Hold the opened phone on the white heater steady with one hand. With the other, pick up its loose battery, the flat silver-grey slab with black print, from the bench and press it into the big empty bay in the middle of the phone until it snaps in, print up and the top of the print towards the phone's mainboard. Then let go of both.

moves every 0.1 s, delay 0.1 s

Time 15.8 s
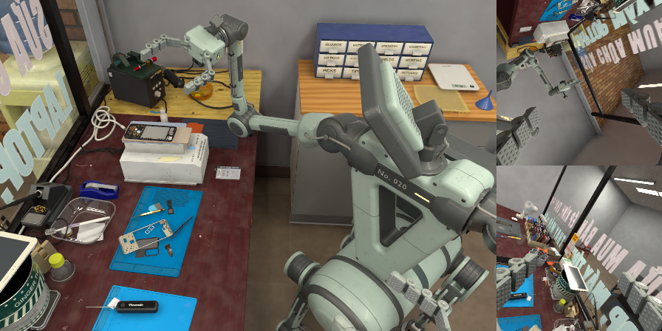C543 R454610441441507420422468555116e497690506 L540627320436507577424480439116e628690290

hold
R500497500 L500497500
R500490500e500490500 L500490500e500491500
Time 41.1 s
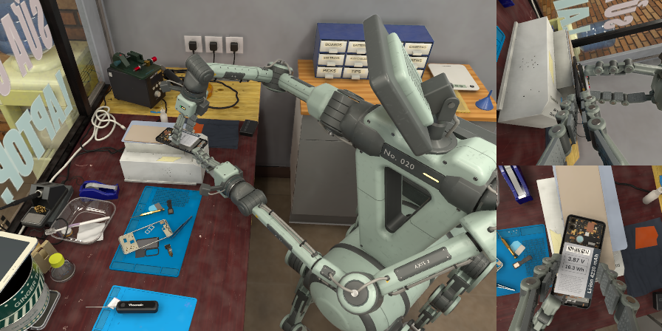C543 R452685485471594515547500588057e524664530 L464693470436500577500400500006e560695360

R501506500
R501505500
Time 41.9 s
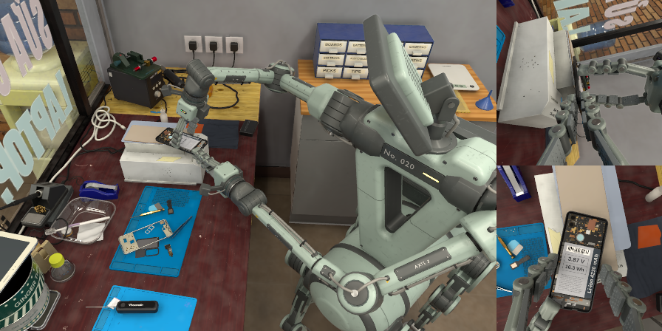C543 R452688485471594515547500588068e525665530 L464694470436500577500400500006e560695360

hold
hold
R498497501
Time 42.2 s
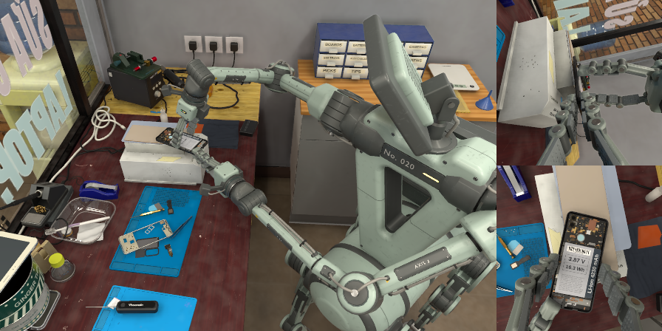C543 R452688485471594515547500588065e525665530 L464694470436500577500400500006e560695360

R496494502500500499484
R496494503
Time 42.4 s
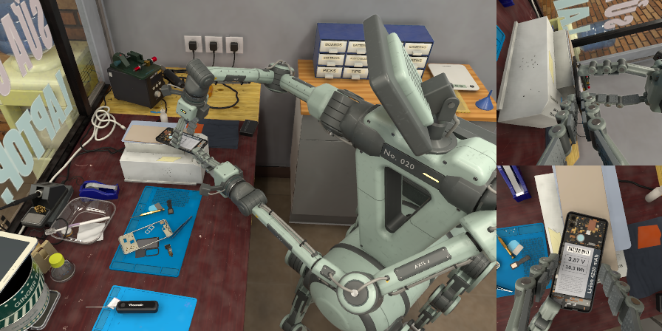C543 R452688485471594515547500588065e525665530 L464693470436500577500400500006e560695359

R497495503
hold
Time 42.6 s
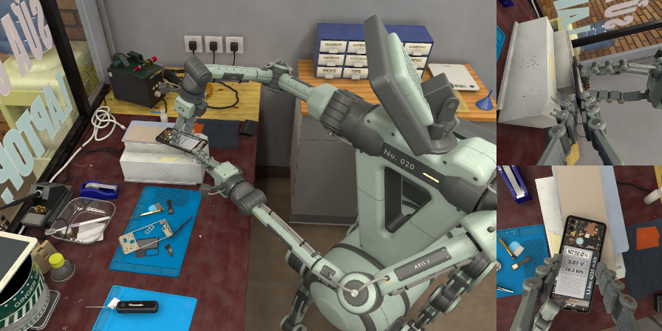C543 R451686486472595515547500588049e524664530 L464693470436500577500400500006e560695360

R499499500
R500500500500500501483
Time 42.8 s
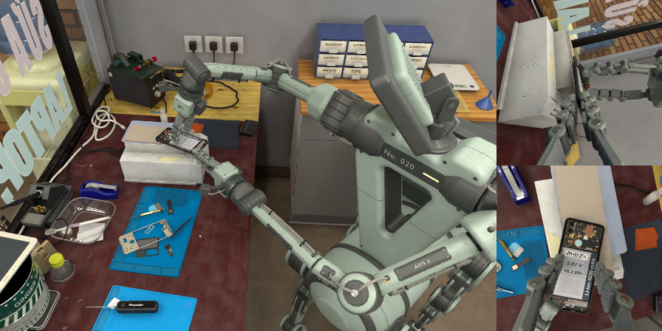C543 R450686486472595515547500588049e524664530 L464693470436500577500400500006e560695360

R500500500
hold
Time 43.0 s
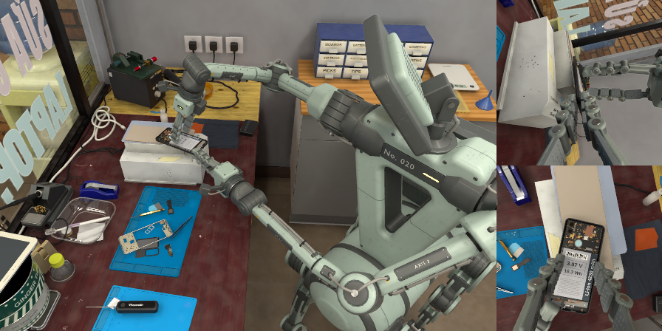C543 R450686486471595515547500588043e524664530 L464694470436500577500400500006e560695360

hold
hold
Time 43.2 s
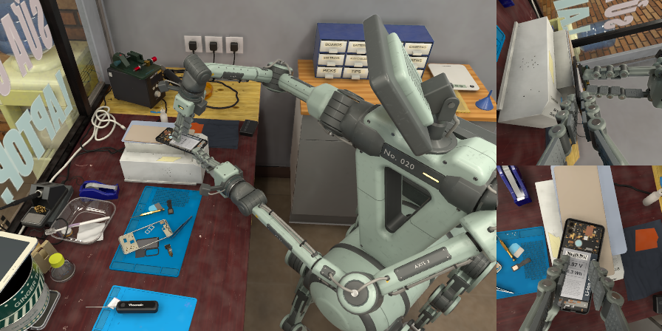C543 R450685486471594515547500588032e524665530 L464694470436500577500400500006e560695360

R500503500
R500507500
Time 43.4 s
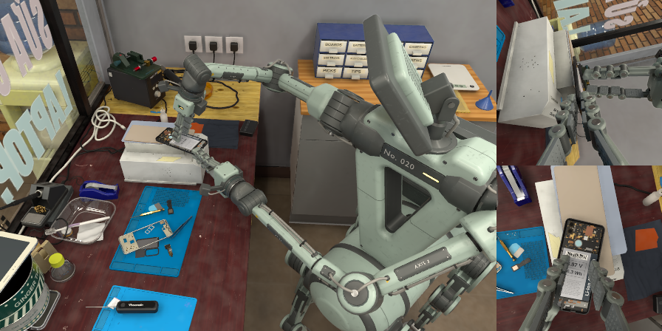C543 R450686486471594515547500588032e524665530 L464694470436500577500400500006e560695360

R500508500
R500507500
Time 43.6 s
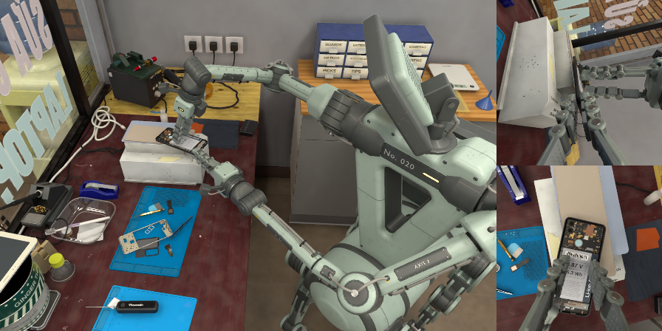C543 R450687486471594515547500588032e524665530 L464694470436500577500400500006e560695360

R499510500
R499513501
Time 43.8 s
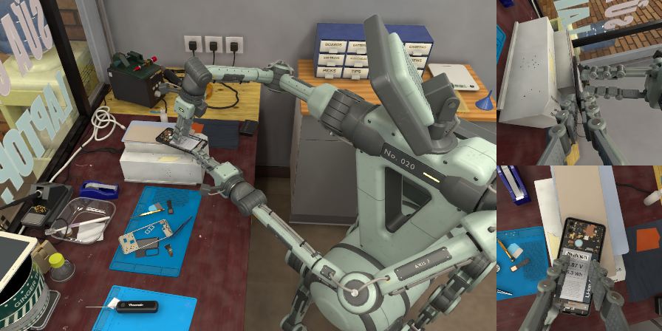C543 R450687486470594515547500588032e525665530 L464694470436500577500400500006e560695360

R499515501
R498516501
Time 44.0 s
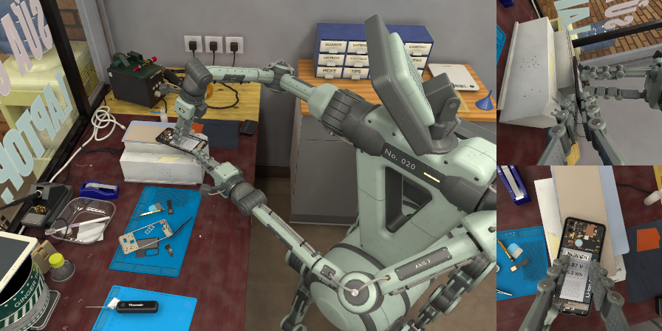C543 R450688486470594516547500588032e525665530 L464694470436500577500400501006e560695360

R498517501
hold
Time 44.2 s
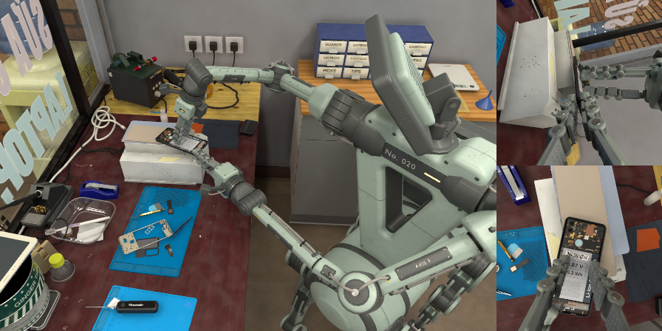C543 R450688486470594516547500588033e525665530 L464694470436500577500400501006e560695360

hold
R498508502
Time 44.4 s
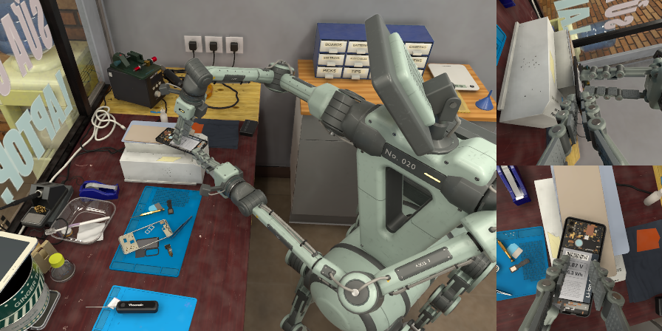C543 R450688486470594516547500588033e525665530 L464694470436500577500400501006e560695360

R498500501499500499540
R498497500501500504540
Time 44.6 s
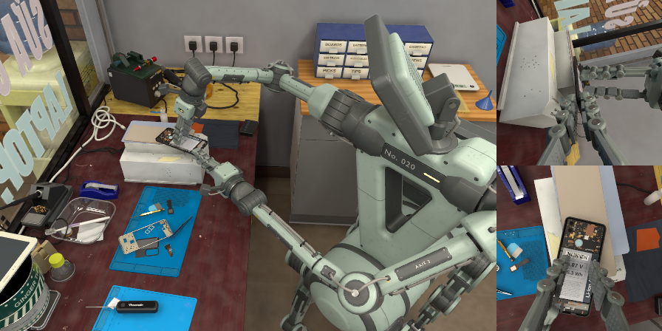C543 R450687486471594516547500588032e524665530 L464694470436500577500400500006e560695360

R499496499504500508540
R500496499503500506540
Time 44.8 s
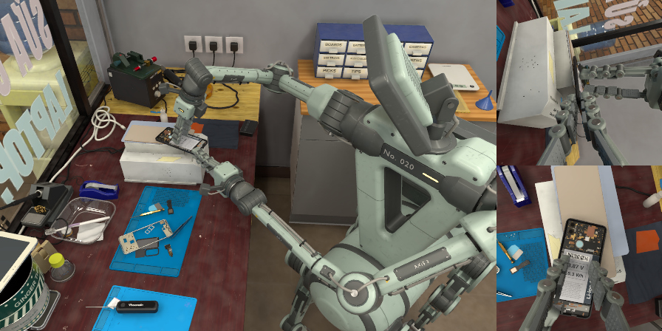C543 R450687486467593517547500588032e524666530 L464693470436500577500400500006e560695360

R499499499501500502540
R500503500500500500540
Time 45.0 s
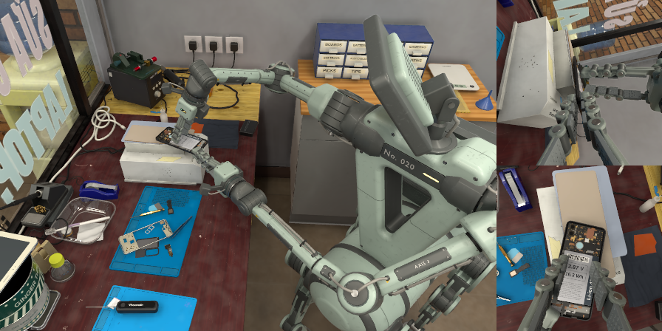C543 R450686486464591519547500588035e525666530 L464693470436500577500400500006e560695360

R500506500500500500537e503498502
R500507500
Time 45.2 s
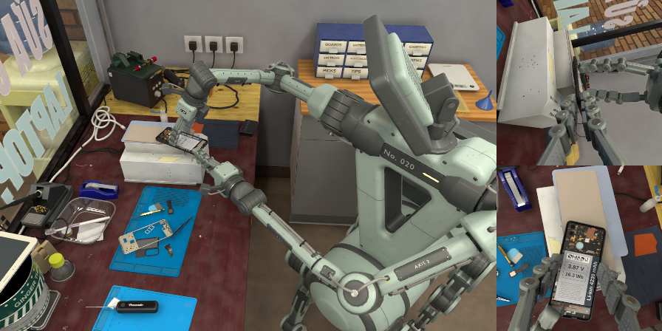C543 R450687486464591519547500588066e526666530 L464693470436500577500400500006e560695360

R500507500
hold
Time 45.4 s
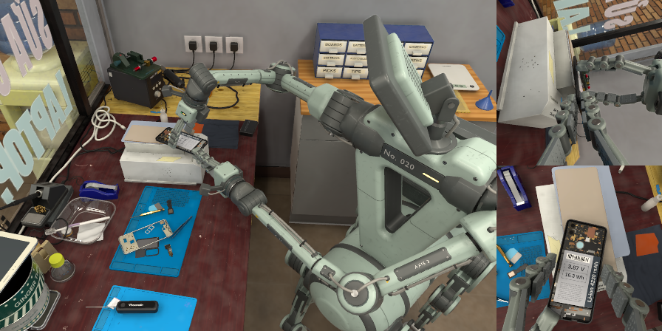C543 R450689486464591519547500588072e526665531 L464693470436500577500400500006e560695360

hold
hold
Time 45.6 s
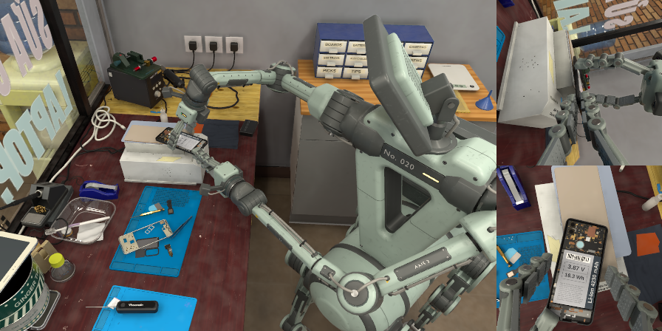C543 R450689486464591519547500588083e527666531 L464693470436500577500400500006e560695360

hold
hold
R500500500500500500479
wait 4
